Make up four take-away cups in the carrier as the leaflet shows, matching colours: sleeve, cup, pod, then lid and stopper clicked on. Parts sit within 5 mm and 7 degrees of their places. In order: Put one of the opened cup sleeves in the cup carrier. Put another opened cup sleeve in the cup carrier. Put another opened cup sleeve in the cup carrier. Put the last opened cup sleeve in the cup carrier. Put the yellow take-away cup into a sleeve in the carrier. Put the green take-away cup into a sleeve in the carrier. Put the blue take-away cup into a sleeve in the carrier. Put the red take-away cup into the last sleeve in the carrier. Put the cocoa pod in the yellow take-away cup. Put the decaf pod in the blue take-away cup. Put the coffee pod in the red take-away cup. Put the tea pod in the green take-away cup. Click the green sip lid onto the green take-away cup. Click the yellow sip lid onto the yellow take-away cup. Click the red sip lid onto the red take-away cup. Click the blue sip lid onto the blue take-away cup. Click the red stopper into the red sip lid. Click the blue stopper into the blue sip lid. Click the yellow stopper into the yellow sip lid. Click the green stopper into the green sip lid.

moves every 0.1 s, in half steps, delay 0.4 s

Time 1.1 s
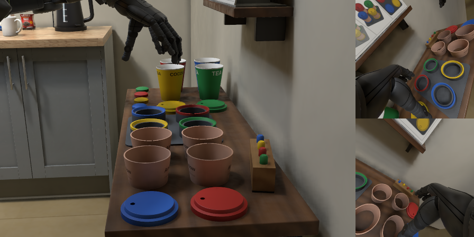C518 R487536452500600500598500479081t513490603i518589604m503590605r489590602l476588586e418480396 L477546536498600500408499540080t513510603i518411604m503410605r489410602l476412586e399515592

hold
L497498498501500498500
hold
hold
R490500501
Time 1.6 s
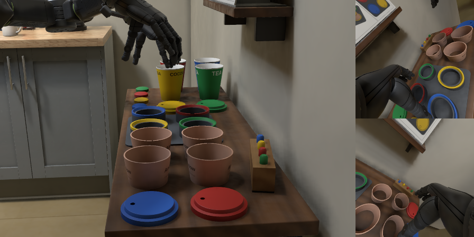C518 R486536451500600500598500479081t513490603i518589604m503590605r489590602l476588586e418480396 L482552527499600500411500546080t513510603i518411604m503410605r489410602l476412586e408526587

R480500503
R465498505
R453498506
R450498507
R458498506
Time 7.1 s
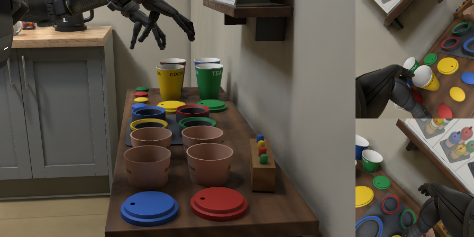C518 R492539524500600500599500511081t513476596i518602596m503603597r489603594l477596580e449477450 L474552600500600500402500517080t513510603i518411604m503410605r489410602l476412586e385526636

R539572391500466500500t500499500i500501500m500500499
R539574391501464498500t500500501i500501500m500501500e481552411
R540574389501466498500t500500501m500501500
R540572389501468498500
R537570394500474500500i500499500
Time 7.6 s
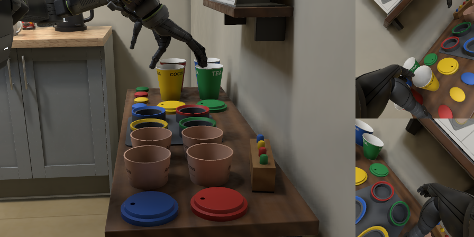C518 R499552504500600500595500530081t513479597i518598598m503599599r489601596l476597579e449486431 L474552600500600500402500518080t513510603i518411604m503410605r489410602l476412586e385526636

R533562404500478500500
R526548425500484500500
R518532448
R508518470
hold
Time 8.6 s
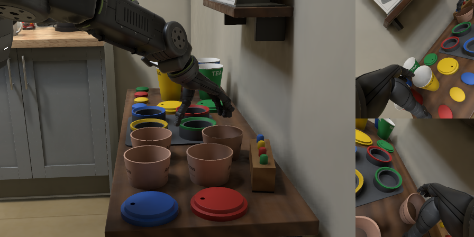C518 R511574473500600500583500556081t513479598i518599598m503600599r489601596l476597579e442502410 L474552600500600500402500517080t513510603i518411604m503410605r489410602l476412586e385526636

R530498501499522497500
R535498504499526497500
R538498501500530500500
R536498502500528500500
R531498502501522498500
R520498502
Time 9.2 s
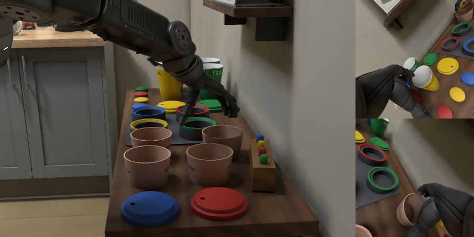C518 R514574473500600500586500550081t513479598i518599598m503600599r489601596l476597579e444502412 L474552600500600500402500517080t513510603i518411604m503410605r489410602l476412586e385526636

hold
hold
hold
R497512496500502500500e503500506
R497524496499502502500
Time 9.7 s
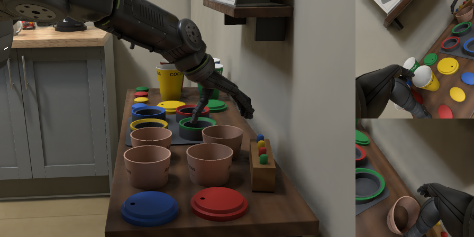C518 R522574474500600500594500534081t513479598i518599598m503600599r489601596l476597579e448503417 L474552600500600500402500517080t513510603i518411604m503410605r489410602l476412586e385526636

R497538496
R497544496
R499540497
R498532499
R498518499e503520502
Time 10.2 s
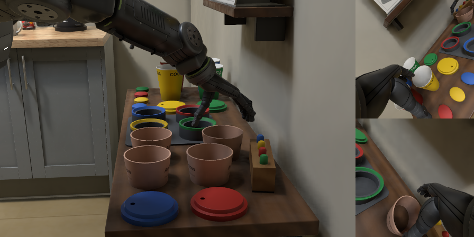C518 R522576473500600500594500533081t513479598i518599598m503600599r489601596l476597579e448503418 L474552600500600500402500517080t513510603i518411604m503410605r489410602l476412586e385526636

hold
hold
Rt500503501i500498502m500497502r500496502l500497502
Rt500505502i500496503m500495503r500494504l500495504
Ri500495503m500495503r500494503
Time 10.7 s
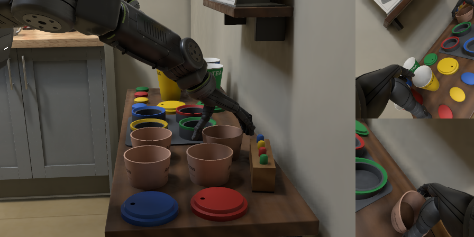C518 R522583473500600500594500533081t513479598i518599598m503600599r489601596l476597579e449507420 L474552600500600500402500517080t513510603i518411604m503410605r489410602l476412586e385526636

Rt500503502i500493504m500495503r500495503l500494504
Ri500493504m500495503r500494503l500494504
Rt500501501i500494503m500495503l500495503
Rt500503501i500494502m500495501r500495501l500496502
Rt500501500i500499500m500495500r500495500l500496502
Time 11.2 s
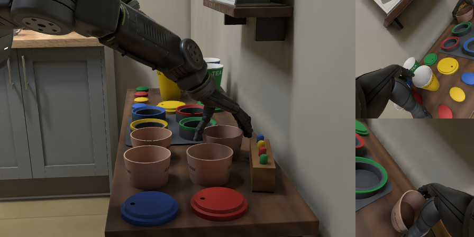C518 R522583473500600500594500533081t513483600i517595601m503595602r489595600l477591584e449508419 L474552600500600500402500517080t513510603i518411604m503410605r489410602l476412586e385526636

Rm500495500r500495500
Ri500502499m500494500r500495500l500502499
Rm500494500r500495500l500499501
Rm500494500r500495500l500498501
Rm500499500r500499500l500499501
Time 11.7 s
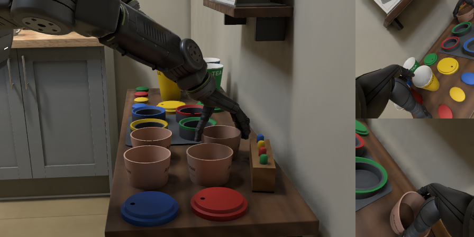C518 R522583473500600500594500533081t513485601i518589604m503587605r490587602l477582589e449508419 L474552600500600500402500517080t513510603i518411604m503410605r489410602l476412586e385526636

Rt500506502i500498501m500499501
Rt500511503i500496501m500498500
Rt500512504i500495502m500496501
Rt499508502i500495501m500494500
Ri500495502m500492501r500497501
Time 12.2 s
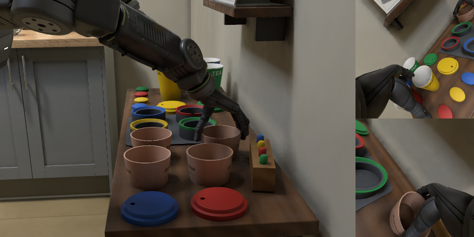C518 R522583473500600500594500533081t513484600i518591603m503582605r490581602l477581589e449508419 L474552600500600500402500517080t513510603i518411604m503410605r489410602l476412586e385526636

Ri500494502m500492500
Rm500491500
Rr500499500
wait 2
R498488499
R495474502
R487456511t498505501i500493502m501492500
R474444526
R458438550
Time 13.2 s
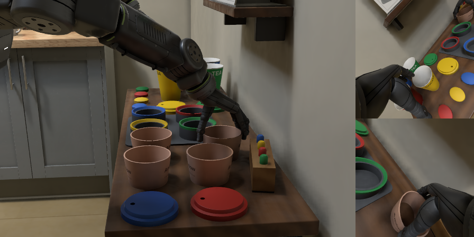C518 R522583473500600500594500533081t513490603i518589604m503584605r489582602l477581589e449508419 L474552600500600500402500517080t513510603i518411604m503410605r489410602l476412586e385526636

R442440571
R429452589t497505501r500498500
R421466600
R417480607500500500500
R416490609e523482561
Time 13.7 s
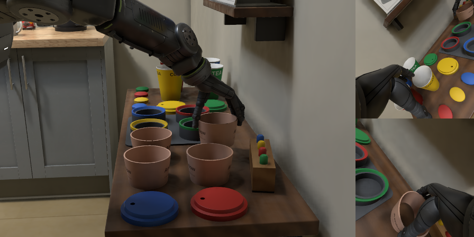C518 R519575477500600500594500533081t513490603i518588604m503584605r489582602l477581589e448503418 L474552600500600500402500517080t513510603i518411604m503410605r489410602l476412586e385526636

R418496610e524484571
R418498610
R418500610
R416502609t499505501i499495502r501498500
R421502604
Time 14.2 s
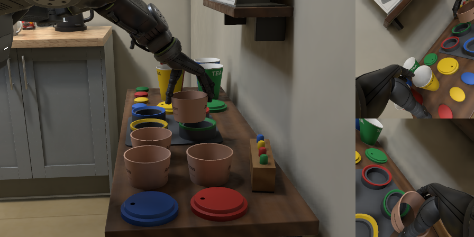C518 R503568498500600499595500533081t512489603i518588604m504584605r489582602l477581589e451497426 L474552600500600500402500517080t513510603i518411604m503410605r489410602l476412586e385526636

R425502596
R441502577t499505501i499491502
R455502555
R474500529
Ri499495502
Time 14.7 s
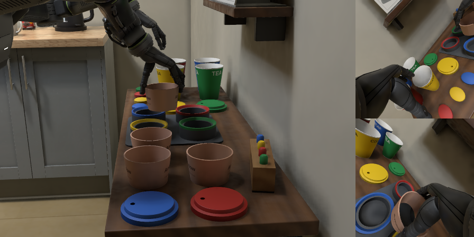C518 R487568522500600499595500533081t512489603i518590604m504584605r490582602l477581589e456496443 L474552600500600500402500517080t513510603i518411604m503410605r489410602l476412586e385526636

R495498502
hold
hold
hold
R499514497502500501500
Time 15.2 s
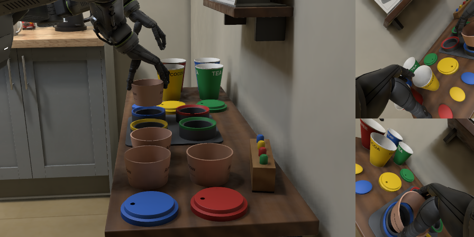C518 R478569533500600499594500533081t513489603i518588604m504584605r490582602l477581589e457497454 L474552600500600500402500517080t513510603i518411604m503410605r489410602l476412586e385526636

R500528496503500502500
R500538496
R499538497t499504501i499494502m500494501
Rt500501500i500498501m500498500r500499500l500501500
R498512499t500499500i500501500m500501500r500501500
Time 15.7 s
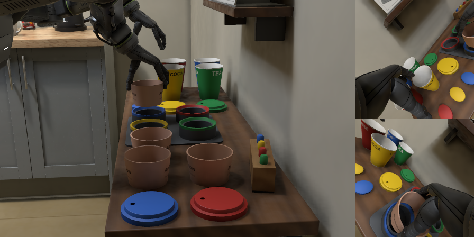C518 R478570533500600500594500533081t513489603i518590604m503583605r490581602l477581589e457497454 L474552600500600500402500517080t513510603i518411604m503410605r489410602l476412586e385526636

Rt500499500i500502499m500502500r500502500
Rt500499500i500502499m500502500r500503500l500502499
Ri500503498m500503500r500503500l500502499
Rt500498499i500506496m500507498r500507500l500506497
Rt500493496i500509493m500512495r500514495l500513492
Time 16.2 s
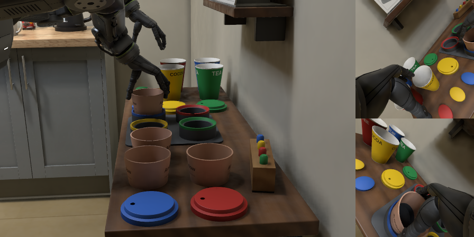C518 R478575533499600501594500533081t513484601i518591603m503585605r490582602l477582589e458501455 L474552600500600500402500517080t513510603i518411604m503410605r489410602l476412586e385526636

R497500496t498493495i500515488m500512495r500513495
Rt498496496i500510491r500509495
Rt499501499i500502498m500503498r500504498
Rt501502501i500496504l499503497
Rt502502501i500494505
hold
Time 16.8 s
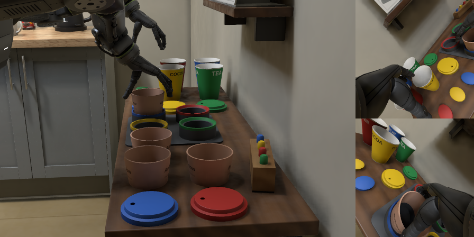C518 R478576533499600501594500533081t512477597i518602595m503598601r490597598l477593582e458501455 L474552600500600500402500517080t513510603i518411604m503410605r489410602l476412586e385526636

hold
Rt500501500
hold
hold
R498486499
R499474497
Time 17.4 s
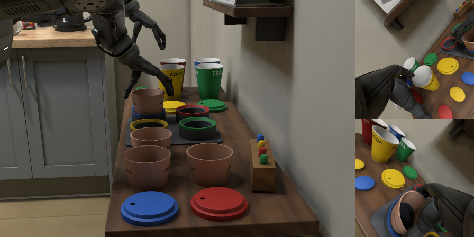C518 R478576533499600501594500533081t513480598i518599598m503599600r490600597l477594581e458501455 L474552600500600500402500517080t513510603i518411604m503410605r489410602l476412586e385526636

R500458488500498500500
R500452475500496500500
R502458444500492500500
R504472415500490500500t500499500m500501500r500501499e484476411
R508490388500486500500e476484388
R509504370500484500500e466494373
R511512362498482499500l500503498
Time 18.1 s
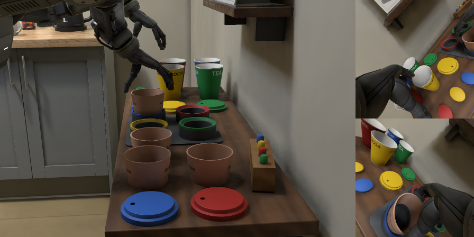C518 R478570532499600501594500534081t513480598i518599598m503599600r490600597l477595581e457498452 L474552600500600500402500518080t513510603i518411604m503410605r489410602l476412586e385526636

R509518358497480501500
R511520359497480501500
R510520361500482500500
R509520365500486500500e422538385
R509518374500488500500e422550399
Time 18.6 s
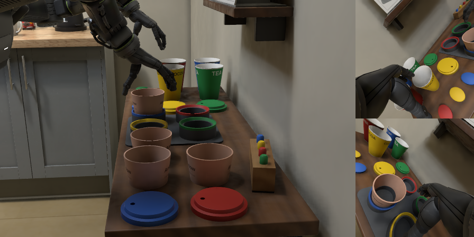C518 R480568509500600501590500543081t513479598i518599598m503600600r490601596l476595580e451495429 L474552600500600500402500518080t513510603i518411604m503410605r489410602l476412586e385526636

R505516397498492499500e432544421
R504512424498494499500
R501506457
hold
hold
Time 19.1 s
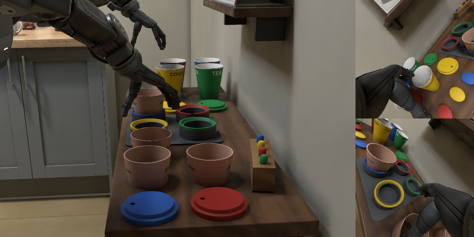C518 R482572481500600501584500554081t513479598i518599598m503600600r490601596l476598578e436501402 L474552600500600500402500518080t513510603i518411604m503410605r489410602l476412586e385526636

hold
hold
R498512499
R498524499
R498538499
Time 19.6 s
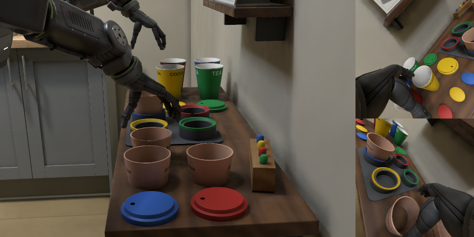C518 R483574471500600500583500556081t513479598i518599598m503600600r490601596l476598578e429505395 L474552600500600500402500517080t513510603i518411604m503410605r489410602l476412586e385526636

R498544499
R498540499
R498532499
R497520501
R497508501500500500500
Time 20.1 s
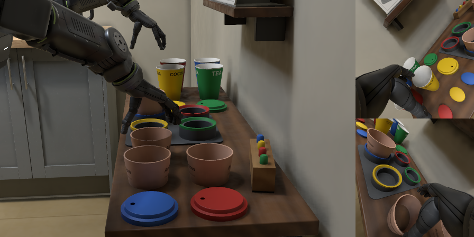C518 R483578471500600500583500556081t513479598i518599598m503600600r490601596l476598578e430506396 L474552600500600500402500517080t513510603i518411604m503410605r489410602l476412586e385526636

hold
Rt500502501i500498502m500497502r500498502l500498502
Rt500505503i500496503m500494503r500495503l500496504
Ri500495503m500494503r500495503
R498500499i500493504m500495503r500494503l500496503
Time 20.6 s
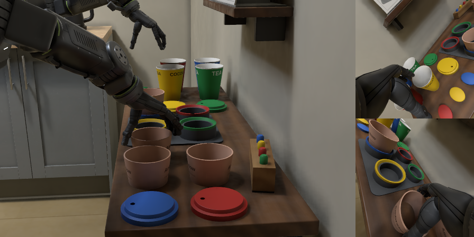C518 R483583471500600500583500556081t513479598i518599598m503600600r490601596l476598578e431509397 L474552600500600500402500517080t513510603i518411604m503410605r489410602l476412586e385526636

Ri500493504m500495503r500495503l500496503
Ri500494503m500495502r500496503l500496503
Rt500506503i500497501m500495501r500496502l500495503
Rt500502501m500495501r500495501l500495503
Rm500495500r500494500
Rm500494500r500494500l500499501
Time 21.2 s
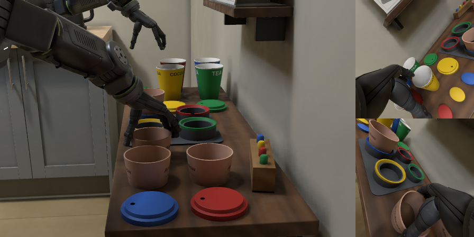C518 R483583471500600500583500556081t512484601i518593602m503593603r490594600l476593582e431509397 L474552600500600500402500517080t513510603i518411604m503410605r489410602l476412586e385526636

Rm500495500r500495500
Rm500494500r500494500
Rm500494500r500494500l500498501
Rt500508503i500497501m500499500r500498500l500495503
Rt500513504i500495502m500499500
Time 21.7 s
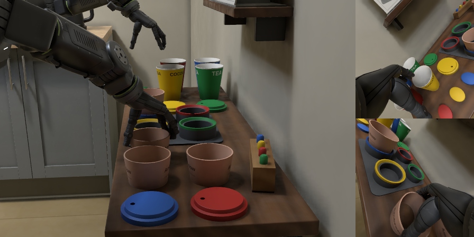C518 R483583471500600500583500556081t512483601i518590604m503584605r490586602l476586587e431509397 L474552600500600500402500517080t513510603i518411604m503410605r489410602l476412586e385526636

Rt499518505i500493502m500498500
Ri500494502m500497501r500499500
Rt500514504m500495501r500497501
Rm500494500r500496501
hold
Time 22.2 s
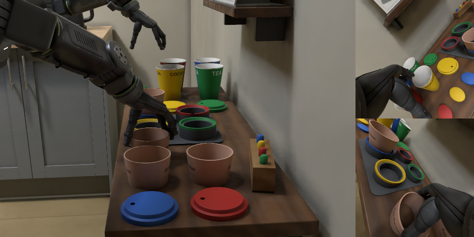C518 R483583471500600500583500556081t513484601i518589604m503582605r490581602l476582589e431509397 L474552600500600500402500517080t513510603i518411604m503410605r489410602l476412586e385526636

hold
R498488499
R498472503i499493502m500496500r500498500
R496448519
R495434541
R492430576e538456542
R489438604
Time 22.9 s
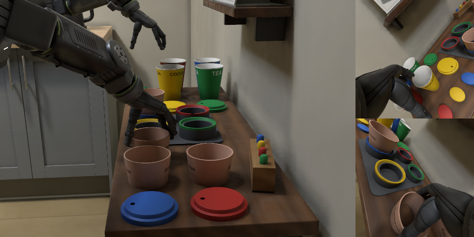C518 R483582471500600500583500556081t513486602i518589604m503582605r490580602l476581589e431509397 L474552600500600500402500517080t513510603i518411604m503410605r489410602l476412586e385526636

R488458624
R487476628
R487492609
R489498581
R492500546
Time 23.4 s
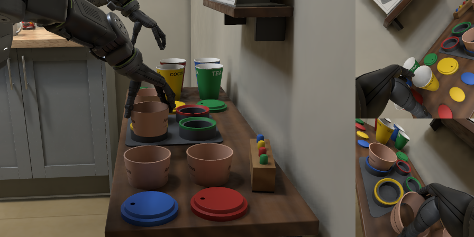C518 R482570484500600500583500556081t513486602i517588605m503583605r489581602l476581589e436502402 L474552600500600500402500517080t513510603i518411604m503410605r489410602l476412586e385526636

hold
hold
hold
Rt499513503i500495502m500495501
hold
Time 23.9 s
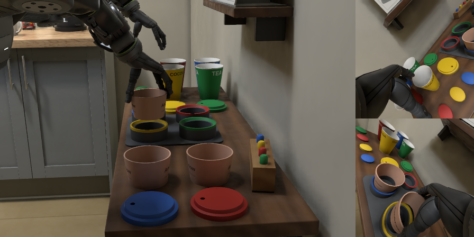C518 R481568503500600499583500556081t513486602i517588605m503583605r489581602l476581589e448500419 L474552600500600500402500517080t513510603i518411604m503410605r489410602l476412586e385526636

R497506498
R495522497496500500500
R493534496t498511503i500492503m501494500
R496540495496500500500
R497534496t499505501i500496501m500497500r500498500
Rt501501500i500501499m499500500r500501500
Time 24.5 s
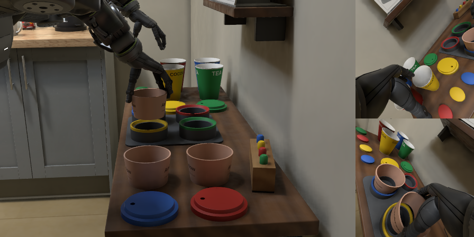C518 R481568504500600500583500556081t513487602i518590604m503583606r489581602l476581589e448501419 L474552600500600500402500517080t513510603i518411604m503410605r489410602l476412586e385526636

Rt501500500i500503499m499501500l500501500
Rt500498500i500504499m500502501r500502500l500502499
Rt500498499i500503498m500502500r500502500l500502499
Rt500498499i500502498m500503500r500503500l500503499
Rt500496497i500508494m500509496r500512497l500511493
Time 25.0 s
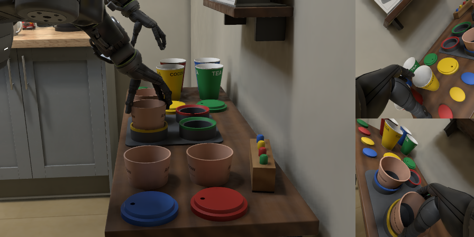C518 R480575503500600497583502556081t513487602i518588604m503584605r489581602l476581589e450504421 L474552600500600500402500517080t513510603i518411604m503410605r489410602l476412586e385526636

Rt500494495i500514489m500513494r500515495l500511493
Rt499495496i500514490m501511495r500513495l501509494
Rt498497497i500504497l500506495
Rt497498498i500497503
Rt499498498i500493505
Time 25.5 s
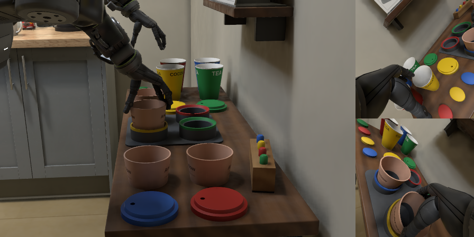C518 R480576503500600497583502556081t513481599i518594602m503588605r489587602l476585587e450504421 L474552600500600500402500517080t513510603i518411604m503410605r489410602l476412586e385526636

Rt501501501l499503498
Rt504503503
Rt504504503
Rt501503502l500501499
hold
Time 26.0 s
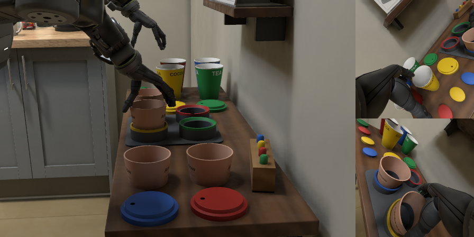C518 R480576503500600497583501556081t510475595i518602597m504599600r489599597l477594581e450504421 L474552600500600500402500517080t513510603i518411604m503410605r489410602l476412586e385526636

hold
R498488499
R499476497
R502460492500502500500e492472493
R505454482500506500500e487468486
R520458461500512500500e480470475
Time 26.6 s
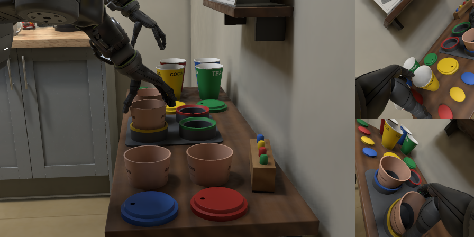C518 R480576503500600497583501556081t513480598i518599598m504599600r489599597l477595580e450504421 L474552600500600500402500517080t513510603i518411604m503410605r489410602l476412586e385526636

R533470438502520501500t500499499m500501499r500501499l500502498
R548484415502528501500
R558496397503534499500
R563508388501538498500
R563514384501542498500
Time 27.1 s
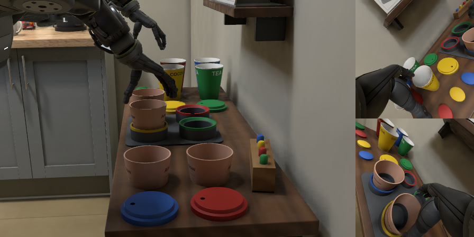C518 R481569501500600497584501554081t513480598i518599598m504599600r489599597l477595580e448500419 L474552600500600500402500517080t513510603i518411604m503410605r489410602l476412586e385526636

R563516384500542500500
R565516385500542500500e475512467
R565518385501540498500e480510475
R565518385501536498500l499502498
R561518392501532498500
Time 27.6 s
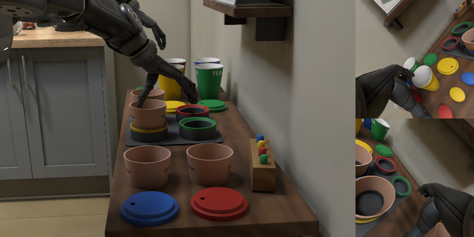C518 R493568480500600499595501532081t513479597i518599598m504600599r489600596l477595580e440501407 L474552600500600500402500517080t513510603i518411604m503410605r489410602l476412586e385526636

R556516401499526497500
R544512422499520497500
R532508442
R517504466498506499500
hold
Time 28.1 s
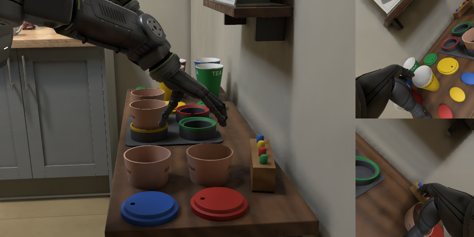C518 R507572456499600500600501505081t513479597i518599598m504600599r489600596l477595580e435504401 L474552600500600500402500517080t513510603i518411604m503410605r489410602l476412586e385526636

hold
hold
hold
hold
hold
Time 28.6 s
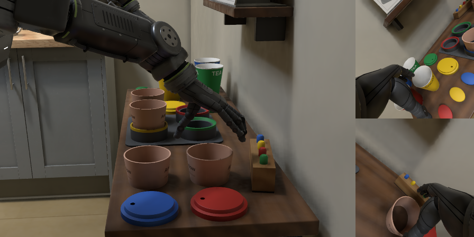C518 R514574445500600500600500495081t513479597i518599598m504600599r489600596l477595581e434506400 L474552600500600500402500517080t513510603i518411604m503410605r489410602l476412586e385526636

hold
R499498502
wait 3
R497512501
R496524500502502501500
R496538500
R498542499
R498540499
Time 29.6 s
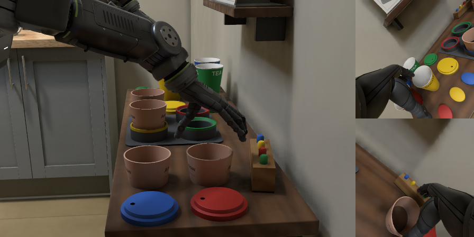C518 R514574445500600500600500495081t513479597i518599598m504600599r489600596l477596580e434506400 L474552600500600500402500517080t513510603i518411604m503410605r489410602l476412586e385526636

R498532499
hold
R498508499
hold
Rt500502501i500497502m500497502r500498502l500497502
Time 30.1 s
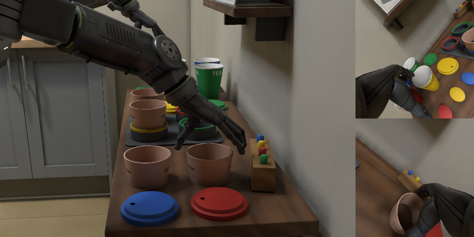C518 R514581445499600500600501494081t513479597i518599598m504600599r489600596l477596580e436509401 L474552600500600500402500517080t513510603i518411604m503410605r489410602l476412586e385526636

Rt500505502i500495503m500495503r500496503l500495504
Ri500494503m500495503r500495503l500495504
Rt500504502i500494503m500495503r500494503l500493504
Ri500495503m500495503r500494503l500494504
Rt500501501m500495502
